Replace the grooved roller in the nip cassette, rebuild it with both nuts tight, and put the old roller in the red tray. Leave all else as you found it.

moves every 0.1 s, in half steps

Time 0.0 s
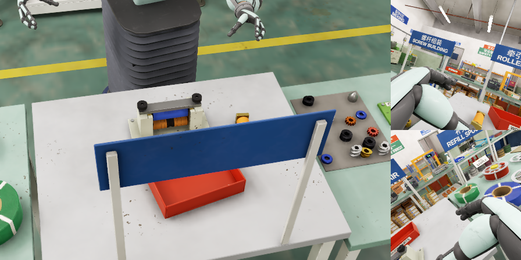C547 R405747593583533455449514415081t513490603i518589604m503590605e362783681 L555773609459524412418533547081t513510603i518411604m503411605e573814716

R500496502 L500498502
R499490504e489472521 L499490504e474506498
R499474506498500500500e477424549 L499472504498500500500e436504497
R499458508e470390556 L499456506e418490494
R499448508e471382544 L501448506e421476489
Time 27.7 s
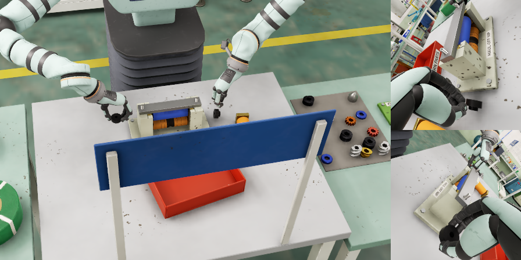C547 R460791531499600500599501512023t513521604i518557605m503556605e378744568 L537797556501600500562499578000t514467601i517455603m504452604e597700600

R496550501500534500500 L509552507500520502500t499504503i500498503m500502502
R496552501498532500500 L505548505500510500500t500497501i500504501m500505500
R496550501498522500500t501516495i499490497 L501532504t500494500i500506500m500506500
R498546502500510500500t501518495i499489497m500494498 L500514502t500502500i500497500m500494500
R500532502500504500500t501514496i499491498m500495499 L500504502t500510500i500488500m500487500
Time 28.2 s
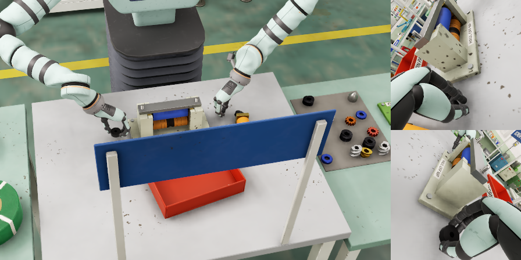C547 R459805530500600500599501488023t513522604i518557605m503556605e376751572 L538807557500600500570500571001t513469605i518455606m504455606e599710598

R500516502t501509498i500494499m500497499 L500500502t500516500i500483499m500485499
R500504502t500502500i500498500m500499500 Lt500518500i500481499m500482500
Rt500499500i500501500m500501500 Lm500486500
Rt500499500m500501500
Rt500498500i500502500m500502500 Li500497500
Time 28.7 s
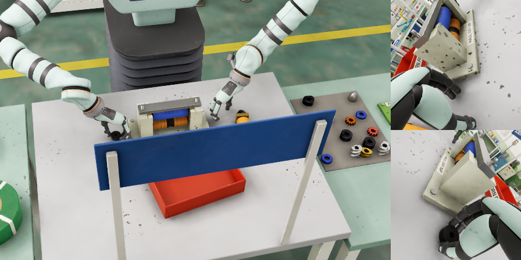C547 R458808530500600500599500488026t513519605i518559606m503557605e377752572 L538808557500600500570500571044t513489605i518433605m504432605e599710598

Rt500498500i500502500m500503500
Rt500493500i500507500m500507500
Rt500491500i500509500m501510500
Rt500493500
hold
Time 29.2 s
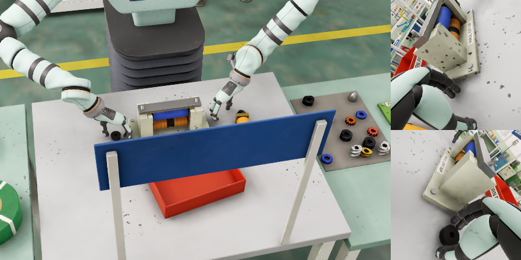C547 R458808530500600500599500488043t513511605i518567606m503567605e377752572 L538808557500600500570500571046t513490605i518432605m504431605e599710598

hold
hold
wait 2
R500486502t500497500i500503500m500503500 L500486502t500502500i500498500m500498500
R500474502t500495500i500504500m500505500 L500472502
R498462500498506500500i500504500m500504500 L496456501498494502500
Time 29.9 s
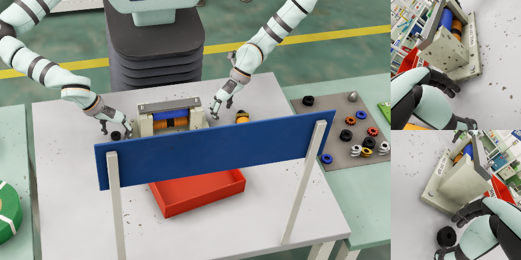C547 R458806530500600500599501488050t513508605i518571606m504571605e376751572 L538805557501600500570500571049t513491605i518430605m504430605e598708598

R496452497494514497500 L492444501497486504500
R493450493493522495500 L488434500495476505500
R489452490493530493500 L484430498493470509500e509476523
R489454490491532493500 L480432497493468509500
R491454491489532492500 L479434495493466509500
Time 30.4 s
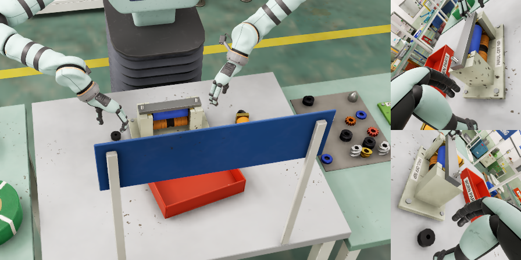C547 R456793528503600493594494466055t513506605i518573606m504573605e371744575 L534788556495600495552507585050t513492605i518430605m504429605e600700604

R491456491491532491500 L477438495493466509500
R491458491493528493500 L473446494493466509500
R493468493495520495500 L463456493493468509500
R497478495494516497500 L459468490493470509500
R495474495495518495500 L467482491493478505500
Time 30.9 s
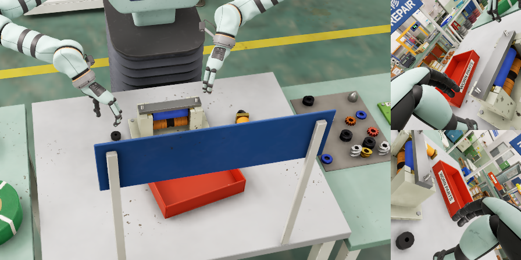C547 R454784525506599485583486446055t513506605i518573606m504573605e367740578 L525775553489598486521516596050t513492605i518430605m504429605e596698601

R493464493493524493500 L477492495495486503500
R493458493491530493500 L472496496497486504500
R491454491491532495500 L465498493495482505500e454506455
R491454491491532495500e502502500 L449498487493474507500e438508442
R491454491491532493500 L438498483493470509500e419512434
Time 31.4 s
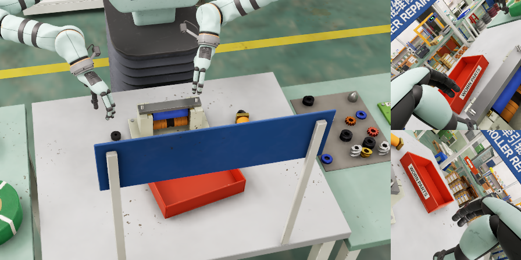C547 R452773522507597475564477427055t513506605i518573606m504573605e366738580 L515774550488597479502521598050t513492605i518430605m504429605e585699589

R493464491493526493500 L432500482493468509500
R495472493493520495500 L436498483493468507500
R498482500 L451498489493476507500
L470496496495484505500
R503496505500500500500 L488496500
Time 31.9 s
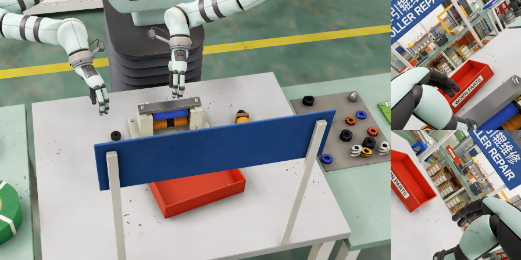C547 R450767520507595470551471419055t513506605i518573606m504573605e367738579 L500774546488595471477525594050t513492605i518430605m504429605e564702578

L498498502
hold
hold
L500504498507498497500
L497512492513498494500
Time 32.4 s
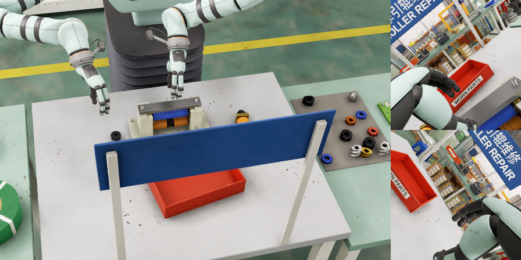C547 R451767520507595470551471419055t513506605i518573606m504573605e367738579 L500775545489596473476524594050t513492605i518430605m504429605e563702577

L496522487519500493500
R502496502 L494528483526500490500
L496528485528500488500
L497528492526500490500
L498524498517500494500
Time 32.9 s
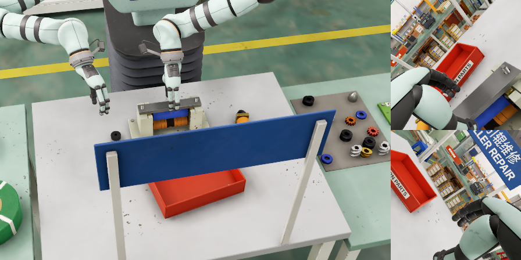C547 R451767520507595470551471419055t513506605i518573606m504573605e367738579 L498783542499600496477504597050t513492605i518430605m504429605e559705575

L500518502508500497500
hold
L504500503
L502498502t500497500i500503500m500503500
Lt500495500i500505500m500505500
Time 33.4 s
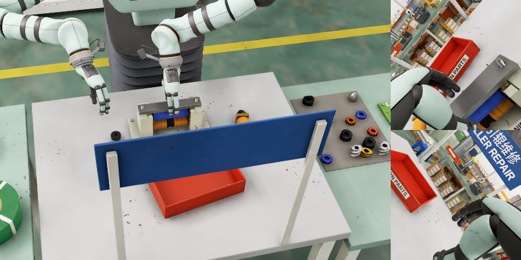C547 R451767520507595470551471419055t513506605i518573606m504573605e367738579 L498786542501600500477500597049t513491605i518430605m504430605e558707575

Li500505500m500505500
Lt500496500i500505500m500505500
Lt500496500i500505500m500505500
Lt500496500i500505500m500505500
Lt500496500i500505500m500505500
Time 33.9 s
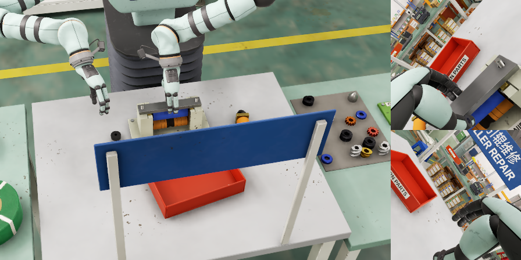C547 R451767520507595470551471419055t513506605i518573606m504573605e367738579 L498786542501600500477501597034t513485605i518438605m504438605e558707575

Lt500496500i500505500m500505500
Lt500495500i500505500m500505500
Lt500498500i500505500m500505500
Lt500495499i500502499m500501499
Lt501486496i499508497m500504498
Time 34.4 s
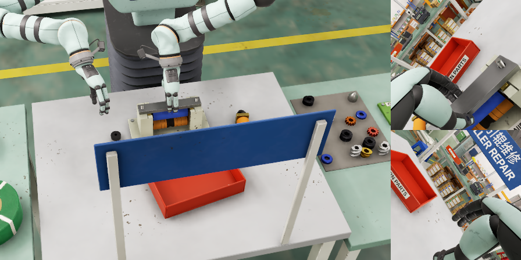C547 R451767520507595470551471419055t513506605i518573606m504573605e367738579 L498786542501600500477501597027t513483605i518443605m504442605e558707575

Lt502476493i499512496m500506497
Lt502475492i499515495m500508497
Lm500509497
Li500516495
hold
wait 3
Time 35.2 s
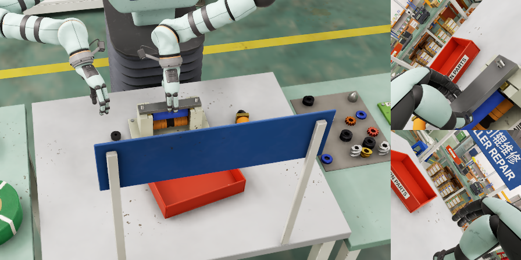C547 R451767520507595470551471419055t513506605i518573606m504573605e367738579 L498786542501600499477501597025t513480604i518443605m503443605e558707575

L502494502
L502488502
L501482504
L501478504
L502474502
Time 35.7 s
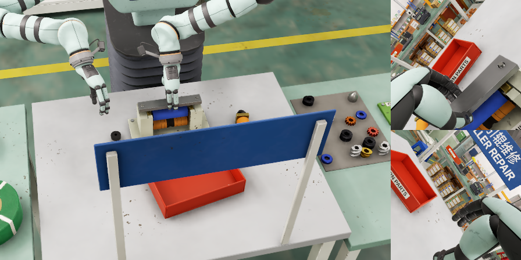C547 R451767520507595470551471419055t513506605i518573606m504573605e367738579 L498783542500600499477501597025t513480604i518443605m504443605e558705575

L502472502
L501472504
L502476502
L502480502
L502486502
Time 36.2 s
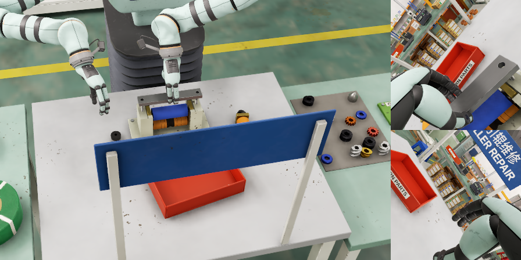C547 R451767520507595470551471419055t513506605i518573606m504573605e367738579 L498777542500600500477501597025t513480604i518443605m504443605e559701577

hold
hold
hold
R511498510500502500500 L513494508498504500500
R526502518503506496500 L526492516496508499500e529492510
R548506531503508494500 L549490527492516501500e556490520
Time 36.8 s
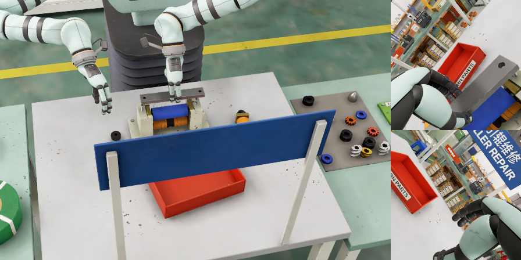C547 R453768521507595471549471418055t513506605i518573606m504573605e368740577 L501777543501600498480502598025t513480604i518443605m504443605e562699578

R565510542503512492500 L570486536488522500500e586496535
R572512547505514491500 L587484541488526498500
R570510547505512491500 L589484543492528499500
R551508536503508492500 L575490537498524498500
R533506525503506494500 L557492528504518499500
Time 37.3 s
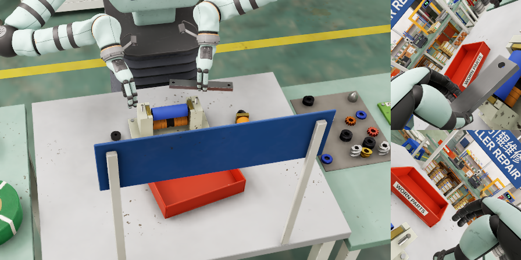C547 R471771532512596473537471412055t513506605i518573606m504573605e383753567 L522774552499599490503510599025t513481604i518443605m504443605e589700592

R524504518503506496500 L534494519506512499500
R524504518503504496500 L521498511506508499500
R540508528503508492500 L527508512508510499500
R561512541505512491500 L542520518510516497500
R572512547505512491500 L557538526510524499500
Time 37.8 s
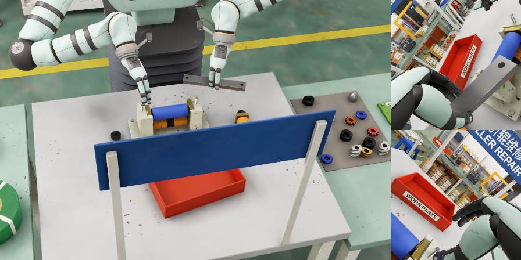C547 R481774539516596476529472408055t513506605i518573606m504573605e397762563 L532776557500600497516503599025t513481604i518443605m504443605e600701603

R570510547505512491500 L566556532506528501500e549530564
R551508538503510492500e571536500 L566570532502530500500
R529504522501506496500 L560574529502530498500
R511500510500502498500 L557572528500530498500
R499498504 L551570528500528500500
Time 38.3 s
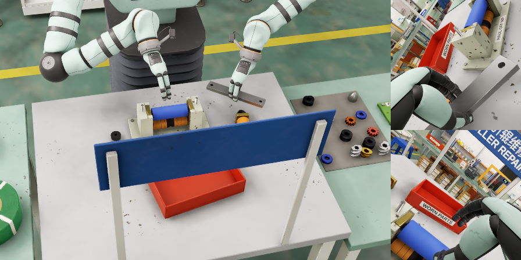C547 R494777546520595476520473406055t513506605i518573606m504573605e414771563 L550796564500600500543500590025t513481604i518443605m504443605e612711619

L535564521500520500500
L519554511500510500500
L505538505500504500500
L500520502t502481495i499511497m500506498
Lt500494499i500504499m500502499
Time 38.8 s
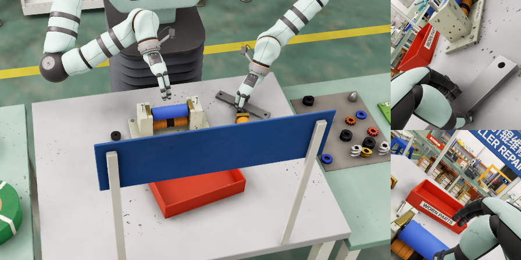C547 R494777546520595477520473406055t513506605i518573606m504573605e414771563 L555809567499600500552500585025t513481604i518443605m504443605e614718621

Lt500501500i500499500m500499500
Li500499500m500499500
L498500502t500502500i500499500m500499500
Lt500503500i500498500m500498500
Lt500506500i500494500m500494500
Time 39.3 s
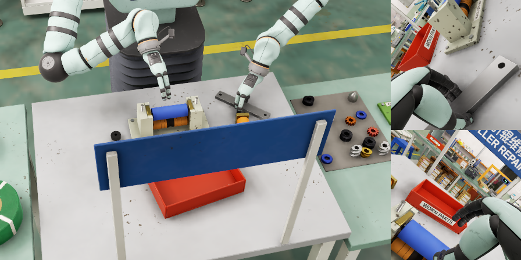C547 R494777546520595477520473406055t513506605i518573606m504573605e414771563 L555809567499600500552500585029t513482604i518441605m503441605e613719621

Lt500513500i500487500m500487500
Lt501514500i500485500m500486500
Lt501512500i500487500m500487500
Lt500508499i500491499
Lt500504500i500497500m500491500
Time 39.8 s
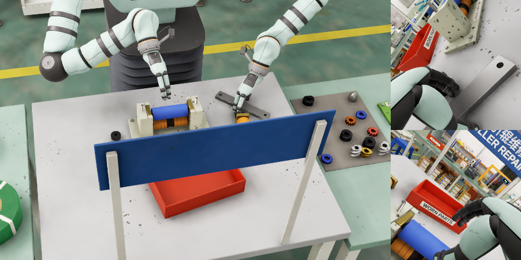C547 R494777546520595477520473406055t513506605i518573606m504573605e414771563 L555809567499600500552500585058t513497604i518424605m504428605e614719621

L498498498t500498500i500501500m500498500
Lt500486500i500508500m500504500
Lt501476498i499514500m499508500
Lt501472496i499517499m500510499
Lt500503500i500499500m500499500
